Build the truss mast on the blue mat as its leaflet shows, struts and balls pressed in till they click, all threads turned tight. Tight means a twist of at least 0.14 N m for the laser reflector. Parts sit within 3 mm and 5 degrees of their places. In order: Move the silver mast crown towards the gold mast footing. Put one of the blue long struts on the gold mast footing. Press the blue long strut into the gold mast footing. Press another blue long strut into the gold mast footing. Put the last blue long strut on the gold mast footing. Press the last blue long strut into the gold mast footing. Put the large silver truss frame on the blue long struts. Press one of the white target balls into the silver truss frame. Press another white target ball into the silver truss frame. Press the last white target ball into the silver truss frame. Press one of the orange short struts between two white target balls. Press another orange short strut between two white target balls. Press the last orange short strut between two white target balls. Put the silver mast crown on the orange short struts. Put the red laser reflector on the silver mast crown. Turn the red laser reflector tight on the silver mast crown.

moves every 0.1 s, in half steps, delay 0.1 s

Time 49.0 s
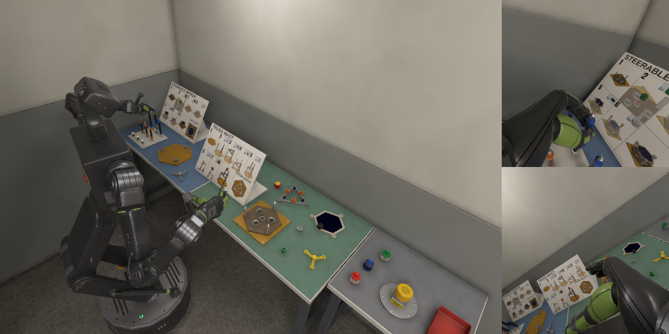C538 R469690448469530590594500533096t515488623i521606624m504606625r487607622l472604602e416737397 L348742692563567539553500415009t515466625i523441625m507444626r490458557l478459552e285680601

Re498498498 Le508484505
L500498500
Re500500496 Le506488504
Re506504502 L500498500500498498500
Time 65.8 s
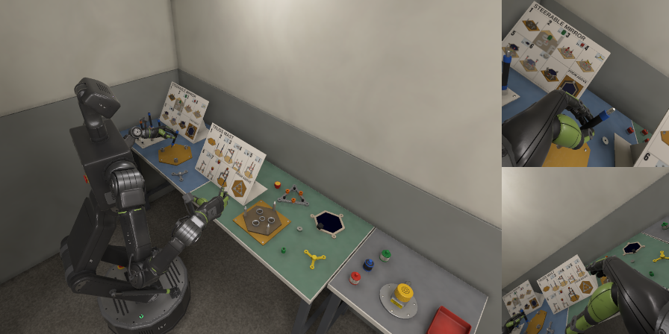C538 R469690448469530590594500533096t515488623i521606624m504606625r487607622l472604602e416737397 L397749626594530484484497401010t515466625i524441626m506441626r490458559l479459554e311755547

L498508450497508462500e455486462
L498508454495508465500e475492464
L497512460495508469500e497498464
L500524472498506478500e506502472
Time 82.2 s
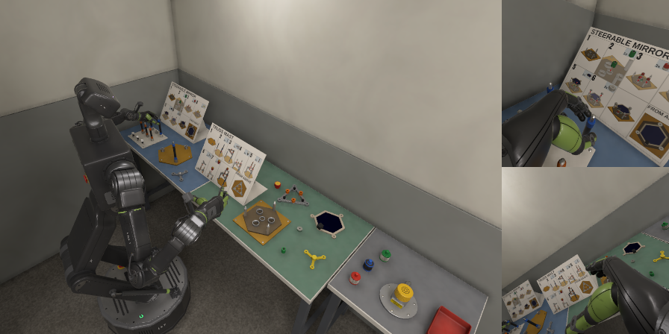C538 R469690448469530590594500533096t515488623i521606624m504606625r487607622l472604602e416737397 L359755683574567511515500401028t515475624i524432625m506432626r491460566l479461560e286719589

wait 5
L500498500
hold
hold
hold
Lt500495500i500504500m500506500
hold
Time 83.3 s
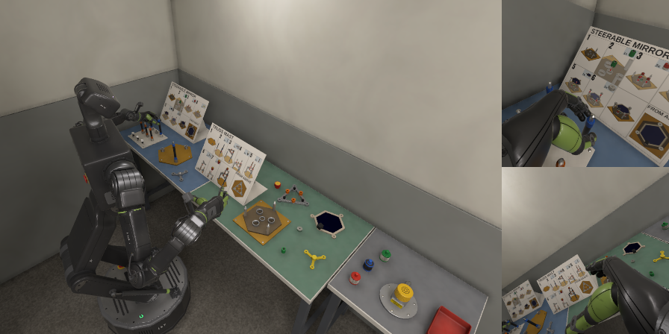C538 R469690448469530590594500533096t515488623i521606624m504606625r487607622l472604602e416737397 L359755683574567511515500401026t515474624i524433625m506433626r491460566l479461560e286719589

Lt500495500i500505500m500506500
Lt499496500i500505500m500506500
Lt499496500i500505500m500506500
Lt500496500i500505500m500506500
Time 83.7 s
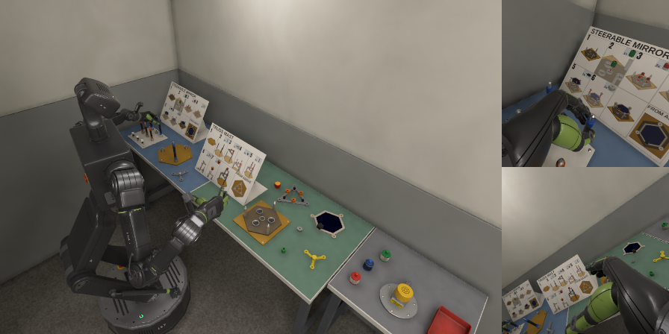C538 R469690448469530590594500533096t515488623i521606624m504606625r487607622l472604602e416737397 L359755683574567511515500401013t515468624i524439625m506441626r491460566l479461560e286719589

Lt500498500i500505500
Lt500501500i500505500m500501499
Li500505500m500500499
Lt501493498i499501499m500504498l500500499
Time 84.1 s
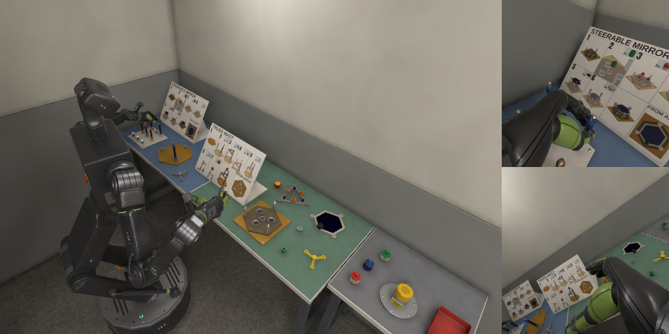C538 R469690448469530590594500533096t515488623i521606624m504606625r487607622l472604602e416737397 L359755683574567511515500401011t515470625i524444626m506443625r491460566l479461560e286718589

Lt501488497i499501499m500506498r500500497l500500498
Ll501500497
L500488500t501491498i499503499r500500497
L500468500r500500497l501500497
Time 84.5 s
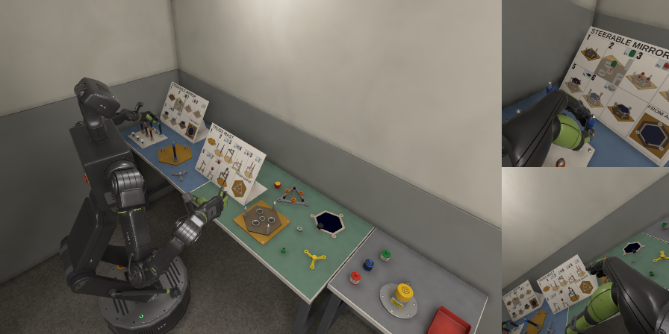C538 R469690448469530590594500533096t515488623i521606624m504606625r487607622l472604602e416737397 L359753683574567511515500401009t515467625i523443626m507444626r491460563l480461557e286718589

L502454498
L502450498r499500497l500500498
L508452495
L519456486500498502500t500492498r500499498l500499498
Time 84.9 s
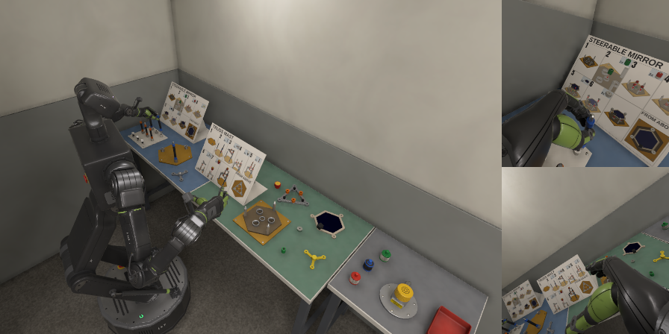C538 R469690448469530590594500533096t515488623i521606624m504606625r487607622l472604602e416737397 L360743682574567511515499401009t515467625i523443626m507444626r490460560l479461554e285716589

L541468471500496502500
L566486455500494500500
L581500445500494500500i500503499r499499498l500499499
L585502441500494500500
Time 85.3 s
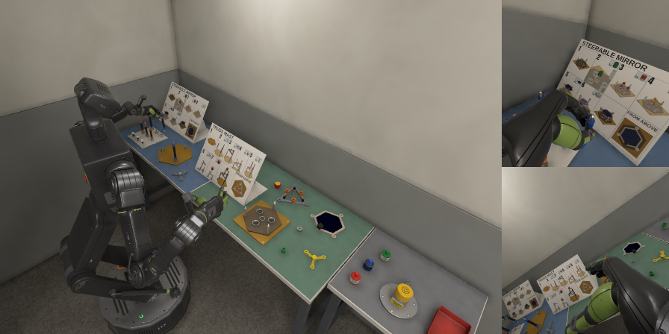C538 R469690448469530590594500533096t515488623i521606624m504606625r487607622l472604602e416737397 L374741672573567514519500402009t515467625i524443626m507444626r490459558l479460553e288721589

L585500441500494500500
L585502439500494500500e546538504
L585502439500494500500e552536506
L583502441500494500500e560540505
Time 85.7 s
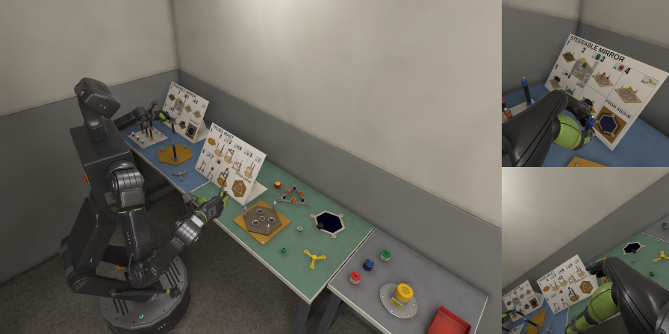C538 R469690448469530590594500533096t515488623i521606624m504606625r487607622l472604602e416737397 L390742661572567517524500403009t515467625i524443626m507444626r490459558l478459552e298729589

L579502444500494500500e564540503
L575504448500494500500e566536500
L557512461e553530494
L530528478e525522488
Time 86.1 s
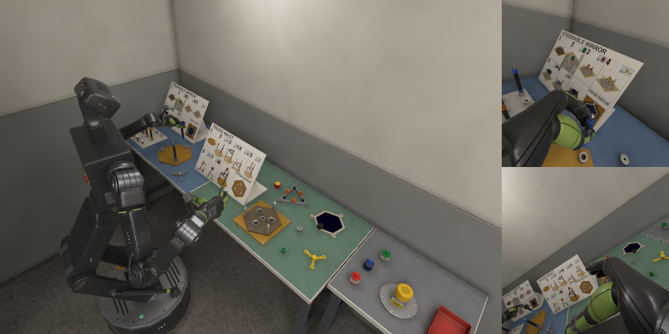C538 R469690448469530590594500533096t515488623i521606624m504606625r487607622l472604602e416737397 L406744650571567521528500404009t515467625i524443626m507444626r490459558l478459552e311737589

L509530491498500500500e507514489
L500516498e501506494
Le500502498
hold
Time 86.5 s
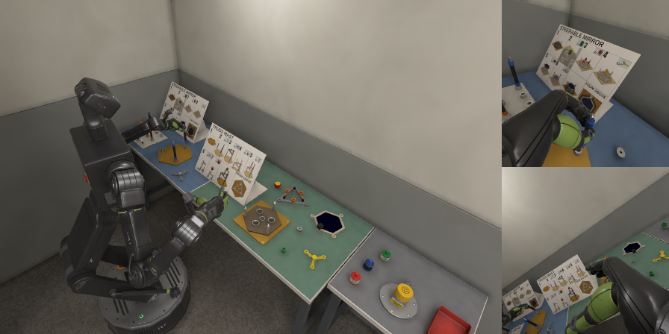C538 R469690448469530590594500533096t515488623i521606624m504606625r487607622l472604602e416737397 L407747649571568520528500404009t515467625i524443626m507444626r490459558l478459552e312739588

hold
hold
hold
L498500502
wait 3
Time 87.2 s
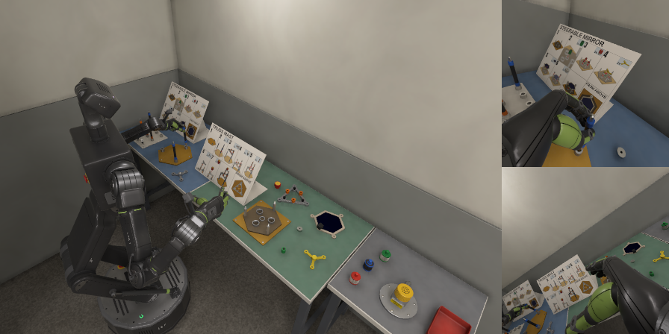C538 R469690448469530590594500533096t515488623i521606624m504606625r487607622l472604602e416737397 L407748649571568520528499404009t515467625i524443626m507444626r490459558l478459552e312739588

L500500500502500504500
L500500498501500510500
L500504498t499492498r500499500
L502508500
L500516500
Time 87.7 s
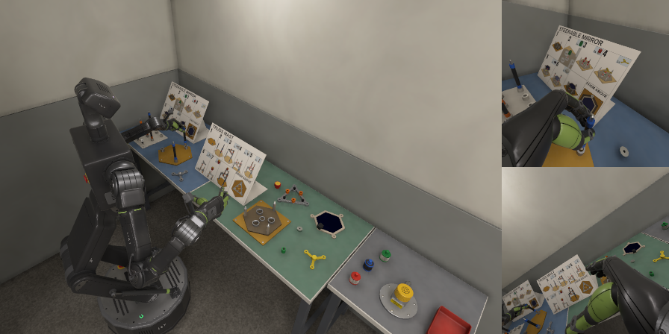C538 R469690448469530590594500533096t515488623i521606624m504606625r487607622l472604602e416737397 L407749649568571521528501404009t515467625i524443625m507444626r490458558l478459552e313739588

L500520500
L500524500
L498522500
L498514500
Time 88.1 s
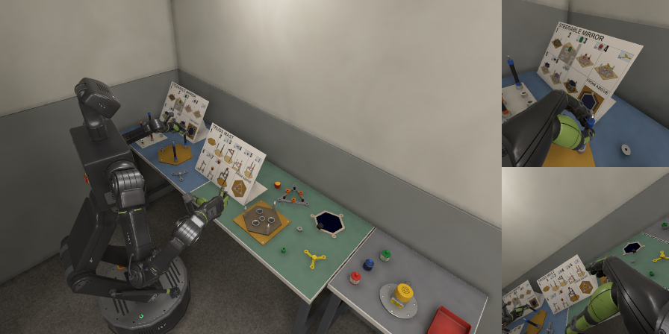C538 R469690448469530590594500533096t515488623i521606624m504606625r487607622l472604602e416737397 L407753649568571520528501404009t515467625i524443625m507444626r490458558l479459552e313740586

hold
hold
L500500500t500489497i499504499m499507497
L502502502t501480493i499508497m499511494
L502508502t503470487i497513494m498516491e500498502
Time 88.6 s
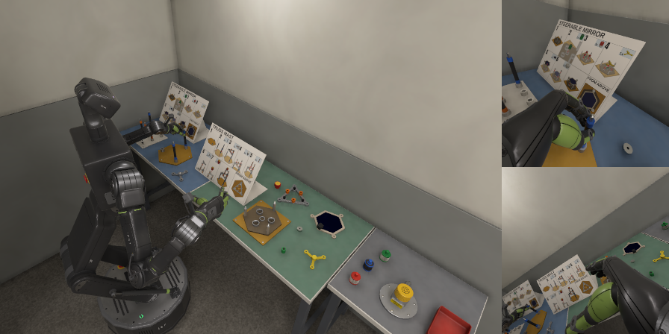C538 R469690448469530590594500533096t515488623i521606624m504606625r487607622l472604602e416737397 L407754649568571520528501404008t515467625i524443626m506444626r490458558l479459552e313741586

L500516500t503469486i497513494r500499499l500499499e498500498
L498522500i497513495m500516492e499504494
L498528500t502471487i498514494e501506492
L500532500t501471488r500500499e501506492
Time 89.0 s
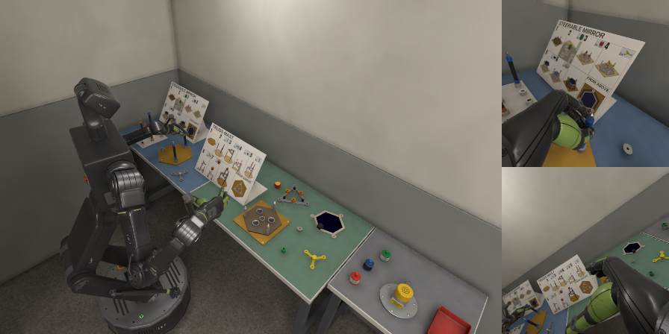C538 R469690448469530590594500533096t515488623i521606624m504606625r487607622l472604602e416737397 L407755649568570521528502404005t517464624i523443625m500445625r490457557l478458552e312741586

L500532500t499472488i497515494
L500532502t501471487m505514493
hold
L502528502
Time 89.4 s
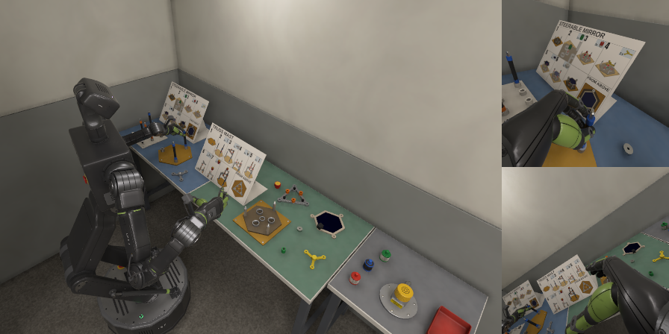C538 R469690447469530590594500533096t515488623i521606624m504606625r487607622l472604602e416737397 L406757649568570522528503404006t521464624i524443626m509444626r490457556l478458551e312741585

hold
Lm495516492
L506512502
L504504502
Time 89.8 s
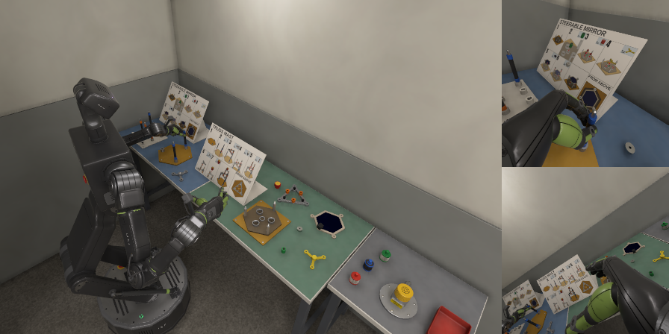C538 R469690447469530590594500533096t515488623i521606624m504606625r487607622l472604602e416737397 L406757649568570521528502404006t520464624i523443626m506444626r490457556l478458551e312741585

L502496502
L502490502
L502490502
hold
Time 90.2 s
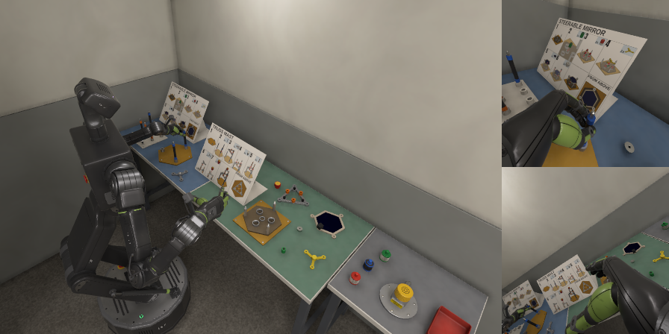C538 R469690448469530590594500533096t515488623i521606624m504606625r487607622l472604602e416737397 L406756649567571520528501404006t519464624i523443626m505444626r490457556l478458551e313741586

hold
L502496502t500485495i499508497m500508496
L502500502t501500500i500501500m500501500
Lt500502500i500498500m500498500
Lt500504500i500496500m500495500
